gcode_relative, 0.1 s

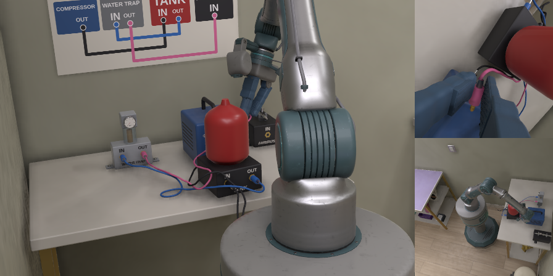R 574 123 153, -28 31 -91, -64 64 41, 12. Base. Camera -913 108 606, 94 8 -33, 6 -100 -5

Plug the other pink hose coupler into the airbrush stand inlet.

G91 G1 X12.3 Y-11.3 Z-12.0 A0.3 B0.7 C-2.8 S0.0
